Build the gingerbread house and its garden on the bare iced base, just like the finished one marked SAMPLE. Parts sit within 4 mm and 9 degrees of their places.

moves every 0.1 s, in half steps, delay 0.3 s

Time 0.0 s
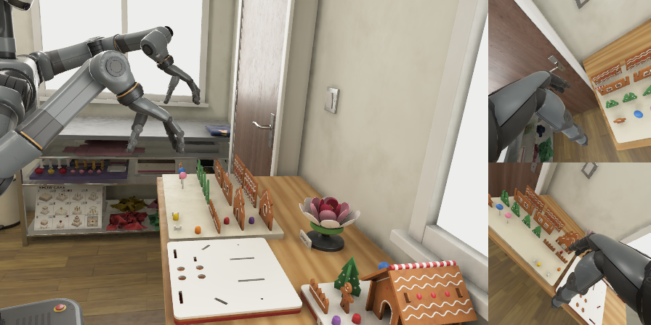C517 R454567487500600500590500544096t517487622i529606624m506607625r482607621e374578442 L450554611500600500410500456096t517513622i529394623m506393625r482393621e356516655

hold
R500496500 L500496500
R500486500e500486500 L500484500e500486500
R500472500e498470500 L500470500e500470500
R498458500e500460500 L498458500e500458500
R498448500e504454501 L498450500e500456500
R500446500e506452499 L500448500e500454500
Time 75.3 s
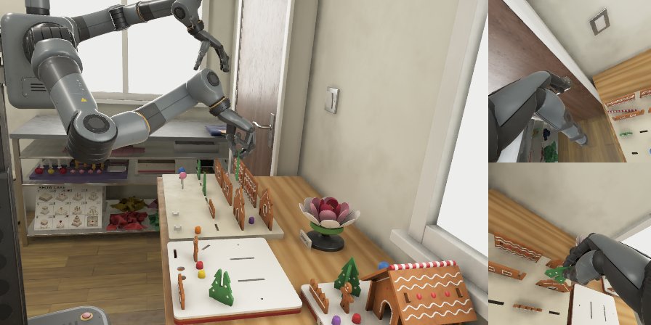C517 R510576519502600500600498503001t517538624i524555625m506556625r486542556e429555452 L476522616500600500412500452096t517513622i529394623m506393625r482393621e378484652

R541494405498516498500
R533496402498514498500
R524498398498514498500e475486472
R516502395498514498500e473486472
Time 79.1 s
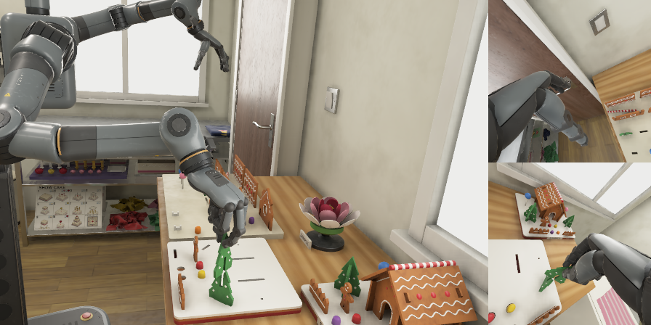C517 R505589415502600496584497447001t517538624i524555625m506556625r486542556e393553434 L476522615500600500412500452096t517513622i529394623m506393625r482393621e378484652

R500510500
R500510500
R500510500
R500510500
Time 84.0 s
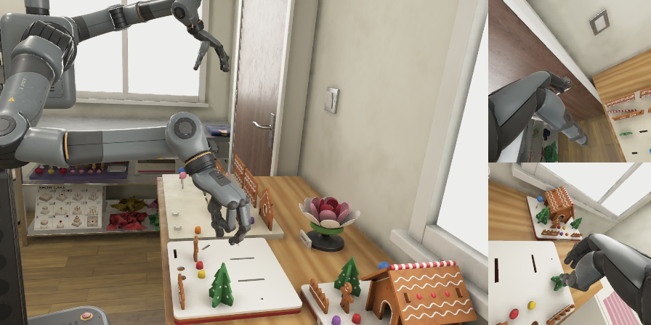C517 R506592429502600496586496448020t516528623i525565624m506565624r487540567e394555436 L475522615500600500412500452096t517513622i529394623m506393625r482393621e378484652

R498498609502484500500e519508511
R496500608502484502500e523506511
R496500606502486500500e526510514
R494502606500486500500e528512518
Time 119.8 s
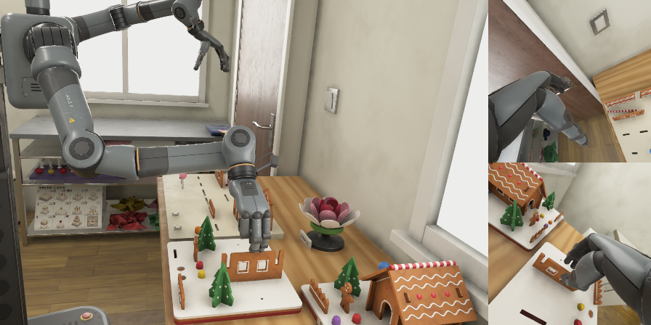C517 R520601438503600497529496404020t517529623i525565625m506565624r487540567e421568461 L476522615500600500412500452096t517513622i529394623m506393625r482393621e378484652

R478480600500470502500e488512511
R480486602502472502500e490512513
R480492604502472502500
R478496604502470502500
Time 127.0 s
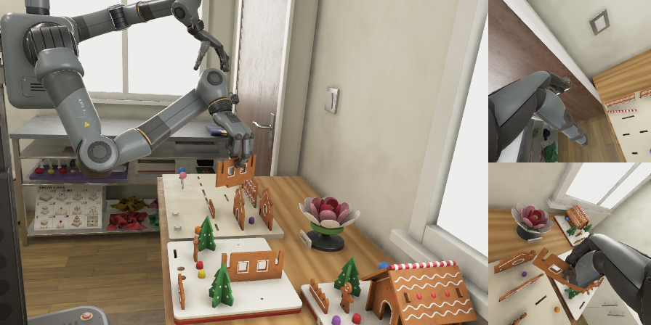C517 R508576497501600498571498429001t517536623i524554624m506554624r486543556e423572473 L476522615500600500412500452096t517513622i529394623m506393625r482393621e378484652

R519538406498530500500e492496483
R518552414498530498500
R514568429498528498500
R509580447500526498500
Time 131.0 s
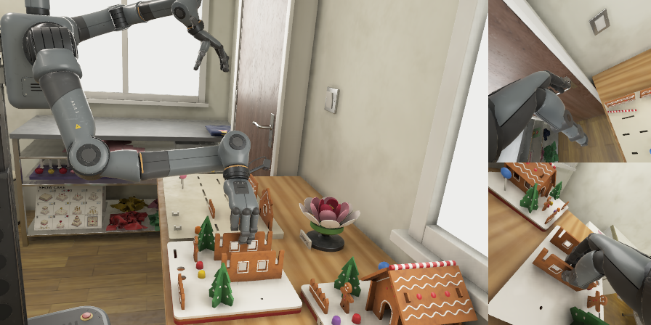C517 R515611457500600495524495403006t517534623i524556625m506556624r486543556e420573470 L476522615500600500412500452096t517513622i529394623m506393625r482393621e378484652

R500498500r500499505
R500486500m500501500r500500504
R500472500500498500500
R497460504500488500500r500500502
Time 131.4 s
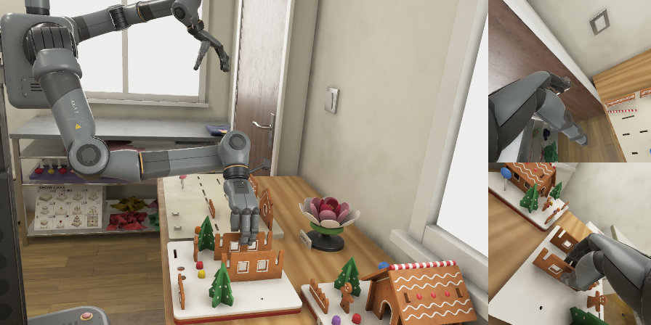C517 R515611457500600495524495403018t517529623i525564625m506563624r487541561e420573470 L476522615500600500412500452096t517513622i529394623m506393625r482393621e378484652

R497450508500476500500
R496450514502468500500
R497454522502464502500
R496462530500462502500
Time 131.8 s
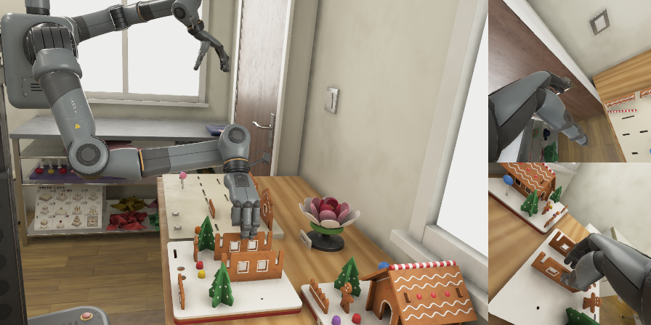C517 R515605457500600495528495404019t517529623i525565625m506565624r487541566e420572469 L476522616500600500412500452096t517513622i529394623m506393625r482393621e378484652

R497468536500462500500e487494478
R496474542502464500500e489494480
R496478546502464502500
R496486548502462502500
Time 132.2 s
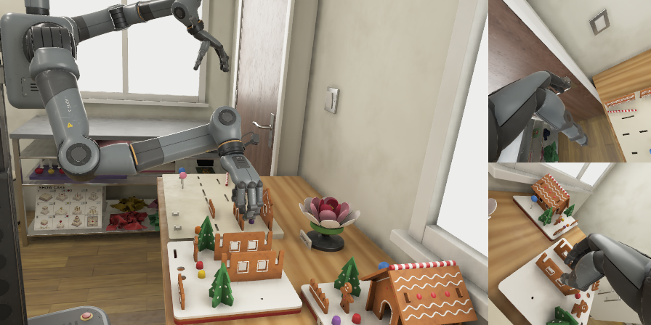C517 R515595462501600495552496415019t517529623i525565625m506565624r487540567e416572464 L475522615500600500412500452096t517513622i529394623m506393625r482393621e378484652

R496488548502462500500
R496492548502464500500
R495496550502464500500
R495498550502464500500
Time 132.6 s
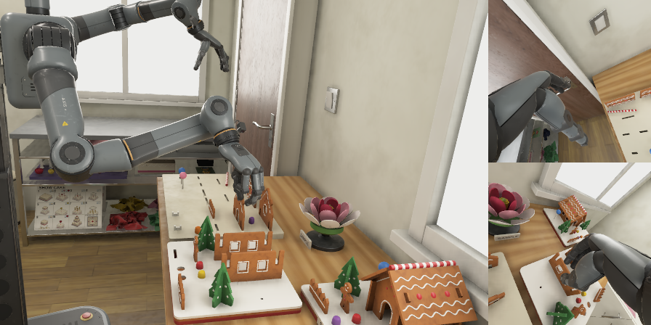C517 R514590472501600497574497433019t517529623i525565625m506565624r487540567e414571461 L475522615500600500412500452096t517513622i529394623m506393625r482393621e378484652

R495500550502464502500
R495500550500462502500
R496502548500462500500
R494502548502464500500e500492488
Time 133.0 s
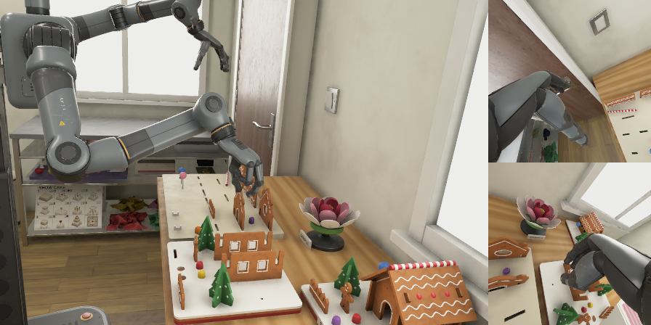C517 R513589483501600498590498455019t517529623i525565625m506565624r487540567e412571459 L476522615500600500412500452096t517513622i529394623m506393625r482393621e378484652

R495502550502464500500
R495504550502464500500
R495504550502464502500
R496506548502464502500
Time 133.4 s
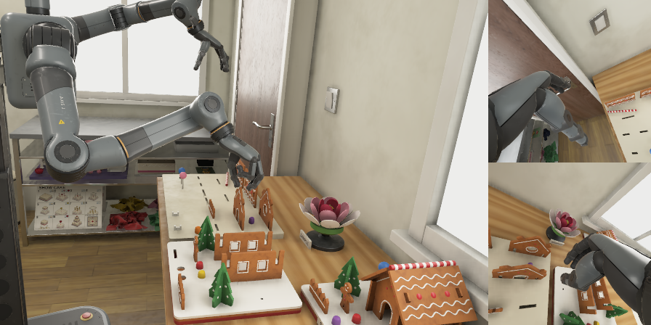C517 R513590492501600498598498479019t517529623i525565625m506565624r487540567e412569457 L476522615500600500412500452096t517513622i529394623m506393625r482393621e378484652

R496510548502466500500
R497514538502474500500
R499514524502484500500
R498508512
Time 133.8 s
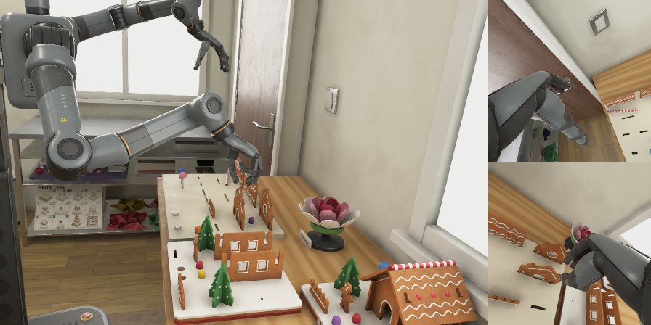C517 R512591505500600499599500510019t517529623i525565625m506565624r487540567e414568456 L476522615500600500412500452096t517513622i529394623m506393625r482393621e378484652

R499502504500498500500
hold
hold
hold
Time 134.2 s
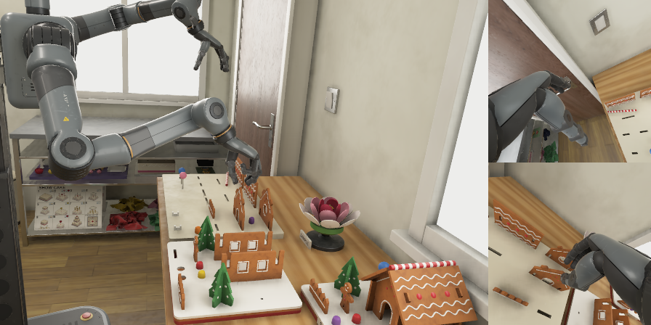C517 R512593511500600500597500523019t517529623i525565625m506565624r487540567e415568457 L476522615500600500412500452096t517513622i529394623m506393625r482393621e378484652

R498508500
R498516500
R500528500
R500536500t500502501i500497500m500498501
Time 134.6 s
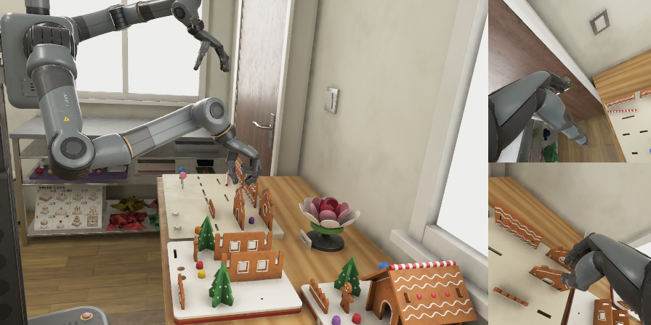C517 R512593511500600500597500524019t517529623i525565625m506565624r487540567e415568457 L476522615500600500412500452096t517513622i529394623m506393625r482393621e378484652

R500536500t500504501i499495500m500496501
R500532500t500504500i499494500m500495500
R498522500t500506500i499494500m500494500
R498516500t500506500i499494500m500494500
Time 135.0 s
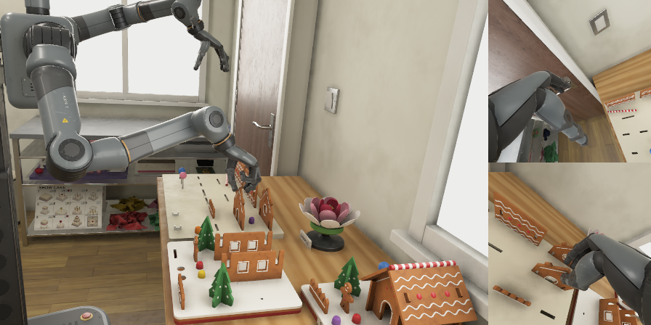C517 R511599511500600500597500524019t517529623i525564625m506564624r487540567e413569457 L475522615500600500412500452096t517513622i529394623m506393625r482393621e378484652

Ri499494500m500495500
Rt500506500i499494500m500494500
Rt500504499i500498499m500498499
Rt501509497i500496498m500497498r500500498
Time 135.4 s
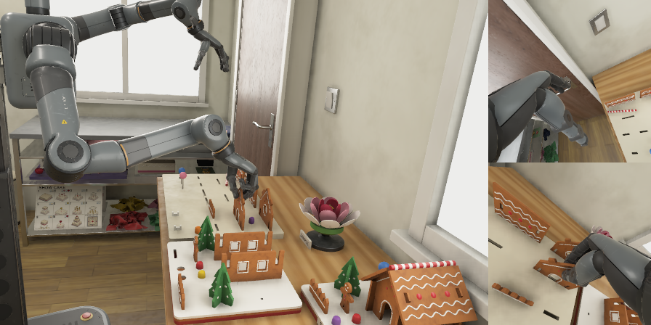C517 R511605511500600500597500524004t517536624i524556625m506557625r487540567e412570458 L476522615500600500412500452096t517513622i529394623m506393625r482393621e378484652

Rt501513495i500495497m500496497r500500497
Rt501513495i499493497m500495497
R500498500t501513495i499492497m500493497r500500497
R500490500r500500497
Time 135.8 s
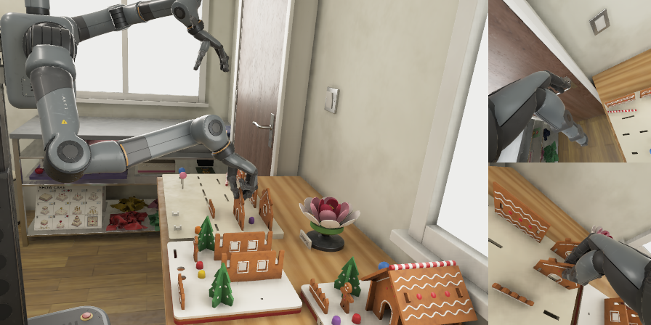C517 R511605511500600500597500524002t517537624i524555625m506555625r487540566e412570458 L476522615500600500412500452096t517513622i529394623m506393625r482393621e378484652

R500480500t502513496
R498468500m500494497r500500497
R499458496
R498442482500498500500
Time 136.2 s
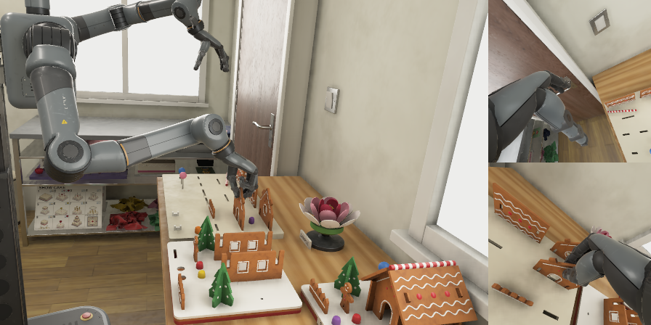C517 R511604511500600500597500524001t517537623i524555625m506555625r487540562e412570458 L476522615500600500412500452096t517513622i529394623m506393625r482393621e378484652

R497428463r500501498
R494430439500498500500
R493440420500498498500
R490456410500498498500r500501498
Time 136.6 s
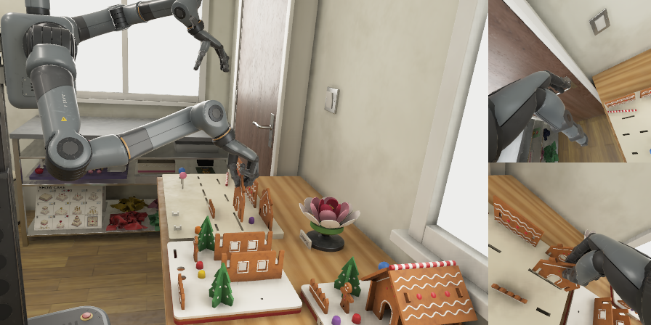C517 R511593508501600500597499525001t517537624i524555625m506555625r487540559e414568456 L476522616500600500412500452096t517513622i529394623m506393625r482393621e378484652

R491466404500496500500
R491476402500496500500
R491482400
R491488400500498500500
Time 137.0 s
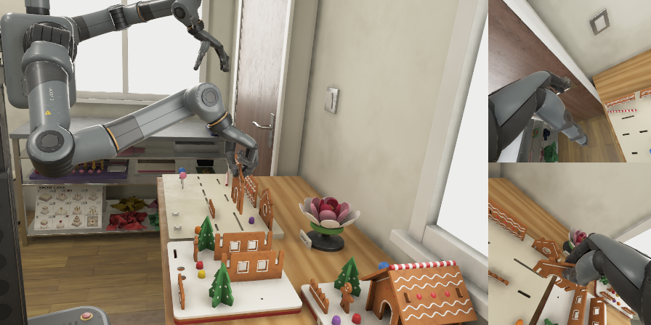C517 R509581490502600500596498526001t517537624i524555625m506555625r487542557e410563448 L476522615500600500412500452096t517513622i529394623m506393625r482393621e378484652

R491490400500498498500
R492494398500498498500
R491500400
R492508412498498500500
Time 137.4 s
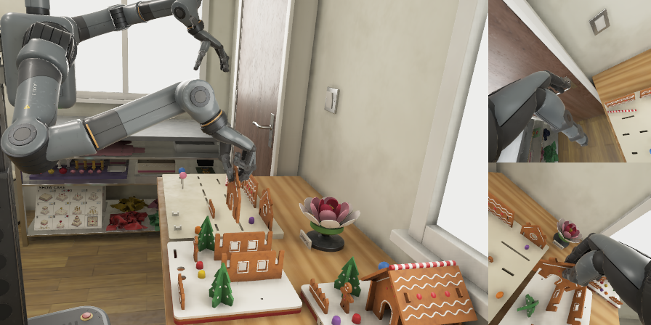C517 R507577471502600501596498528001t517537624i524555625m506555625r486542556e402559441 L476522615500600500412500452096t517513622i529394623m506393625r482393621e378484652

R493516428
R496520455
R497522477500500500500
hold
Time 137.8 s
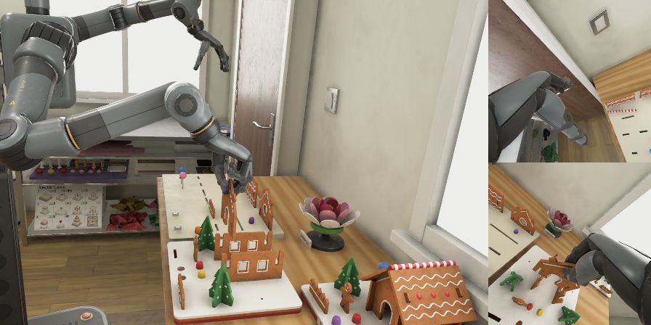C517 R505578448503600501595497530001t517537624i524555625m506555625r486542556e396557438 L475522615500600500412500452096t517513622i529394623m506393625r482393621e378484652

hold
R500500500
R500500500
hold
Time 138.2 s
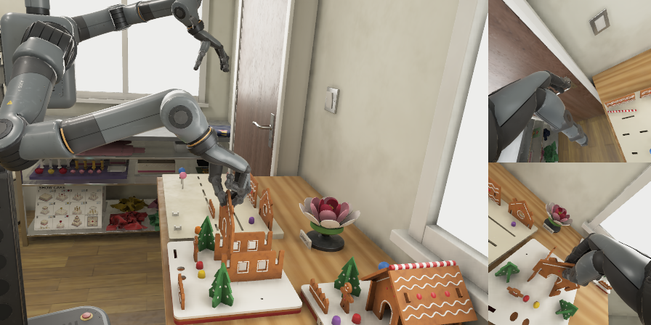C517 R504581443503600501595497530001t517537624i524555625m506555625r486542556e395557438 L476522615500600500412500452096t517513622i529394623m506393625r482393621e378484652

hold
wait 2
R500502502500504500500
R500506502500508500500
R500510502
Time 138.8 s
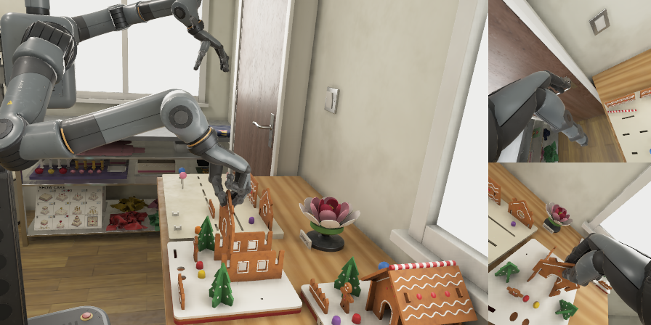C517 R504581443503600500595497530001t517537624i524555625m506555625r486542556e395557438 L476522615500600500412500452096t517513622i529394623m506393625r482393621e378484652

R500510500500502500500
R500510500
R500508500
R500508500
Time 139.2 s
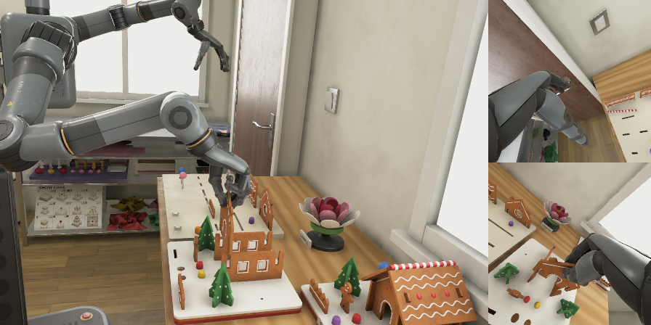C517 R504582443503600500596497527001t517537624i524555625m506555625r486542556e394558439 L476522615500600500412500452096t517513622i529394623m506393625r482393621e378484652

R500510500
R500510500
R500510500
R500510500
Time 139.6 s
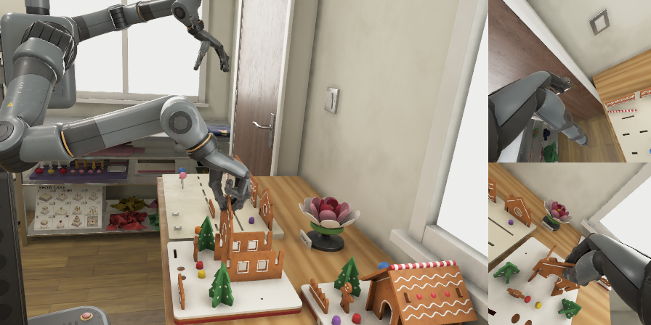C517 R504585443503600500596497527001t517537624i524555625m506555625r486542556e394559439 L476522615500600500412500452096t517513622i529394623m506393625r482393621e378484652

R498510500
R498510500
R500510500
R500510500
